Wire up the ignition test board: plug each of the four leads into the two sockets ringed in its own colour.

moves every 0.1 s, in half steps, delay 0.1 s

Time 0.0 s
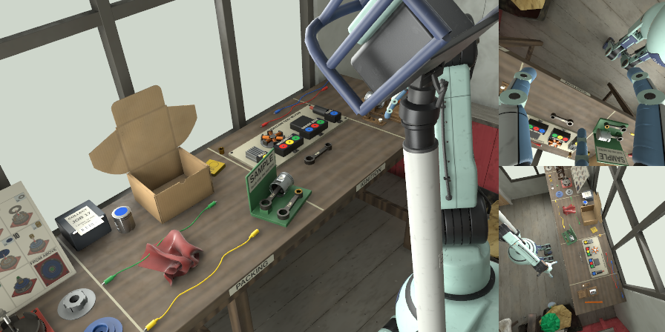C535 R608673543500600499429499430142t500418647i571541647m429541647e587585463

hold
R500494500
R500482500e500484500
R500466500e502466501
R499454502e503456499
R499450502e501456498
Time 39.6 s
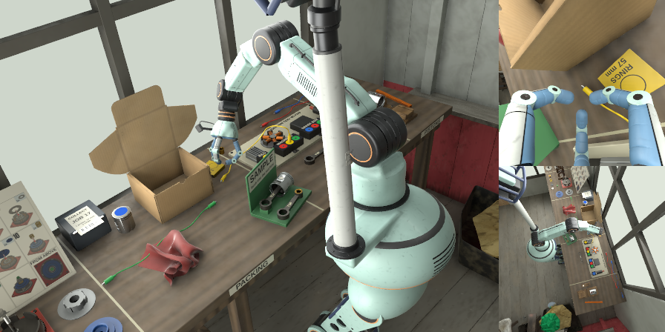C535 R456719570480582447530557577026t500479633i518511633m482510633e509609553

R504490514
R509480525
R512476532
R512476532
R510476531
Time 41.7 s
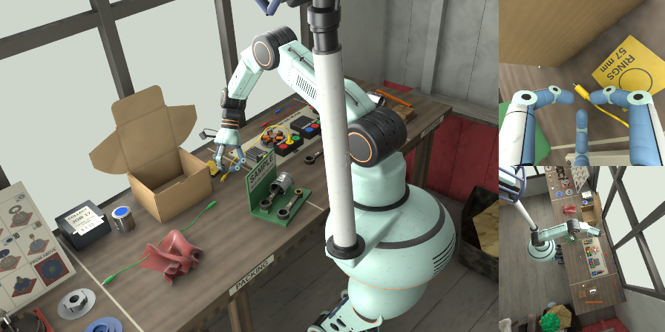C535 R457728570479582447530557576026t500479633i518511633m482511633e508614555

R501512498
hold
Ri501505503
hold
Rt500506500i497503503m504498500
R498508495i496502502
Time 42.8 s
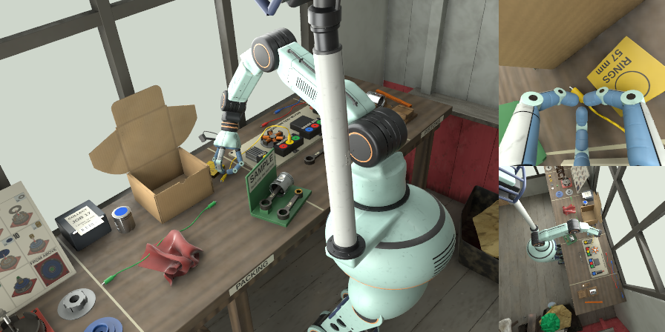C535 R456729570478583448530556577011t500487633i512504631m487507633e508615555

R496506498t500505500i497501502m505498500
Rt500505500i496501502m505498500
Rt500505500i496501502m504497500
Ri496501501m504497500
R501506498t500504497i497501498m503498497
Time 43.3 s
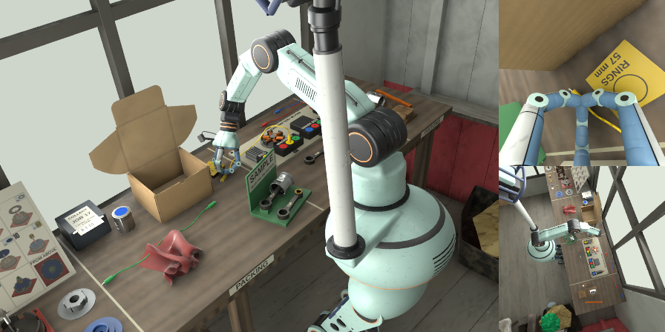C535 R455729570478582448529557577000t500492635i508501633m493504634e507616555

Rt500505496i495500497m504497496
R501500498
R501490498i495501498
R501474498m504497498
R500460500i496500498m504497498
R500456500
R500460500t500503497
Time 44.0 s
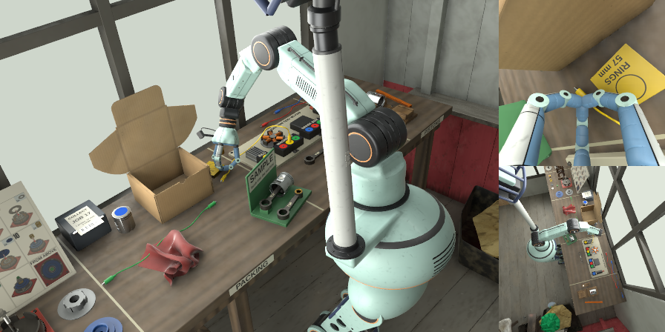C535 R455726570479582447530557577000t500493634i507503632m494504633e508612554

R500476500
hold
Rm503498497
hold
Rt500503498
Rt500499499i500502499m500500499
Rt500490500i507506500m493504500
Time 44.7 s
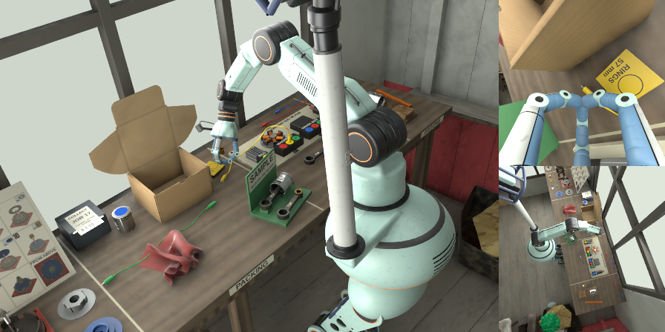C535 R455719570479582447530557577000t500493633i507504632m494504633e509609553

Rt500485500i511508501m488506500
Rt500487500i511506501m489506500
Rt500493499
Rt500498499i503501500
hold
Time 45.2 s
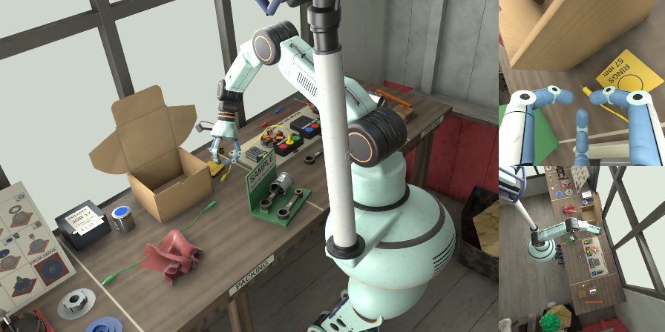C535 R455719570479582447530557577027t500478633i518511633m482510633e509609553

R501498503t500501500
R505490512
R509480525
R512476532
R512476532
R510476531
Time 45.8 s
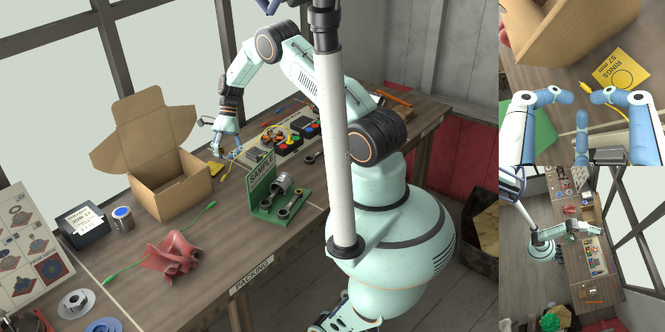C535 R457715575479582447530557577027t500479632i519511633m482511633e511608554

R510478528
R507488516
R503496506
R500500500
hold
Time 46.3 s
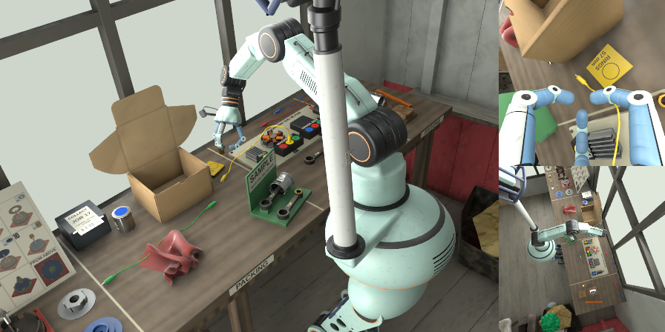C535 R459711580479582447530557577027t500479632i519511633m482511633e513608556

hold
hold
R500506488504500497500t500489501i510506501m490506501
R501512478509500496500t500485507i519511513m481510513
R501512473512500495500t500479514m483510513
R501510473511500497500i513507510m487507510
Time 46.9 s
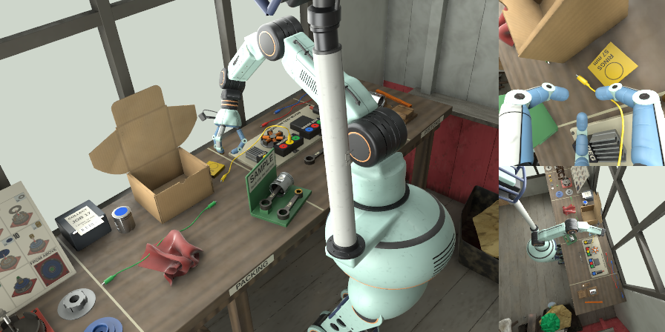C535 R459713577481585450531553579053t500467637i531518640m470518640e513606554

R501512473509500496500
R501514473510500494500
R502514471512502495500
R501512473511502497500t500499499
R501512473511500497500
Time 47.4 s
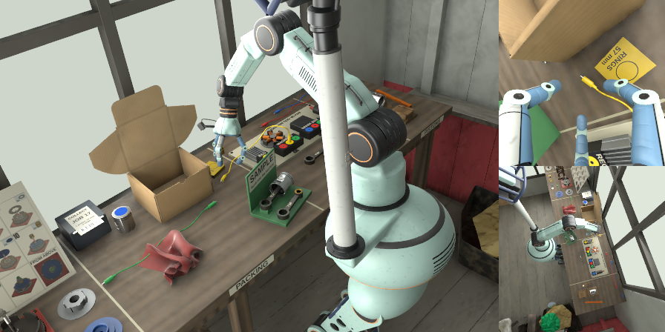C535 R460716570484590459534544583073t500456647i539523646m461522646e511600548

R501512473512500495500t500499500
R501512473510500494500
R501514473509500496500
R502518485
R500522496
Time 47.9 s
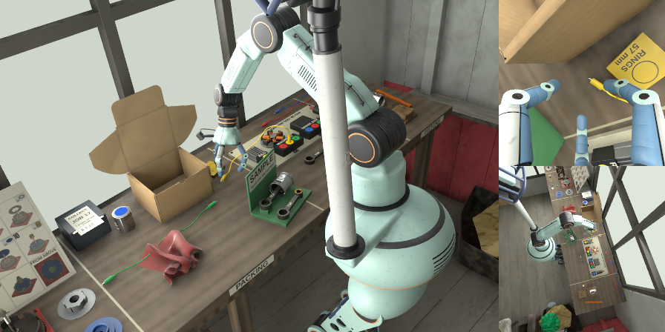C535 R460720563487594468535534587074t500455647i539523646m461522646e509596543

R500526500
R499524502
R500522500
R501518498
R505512498
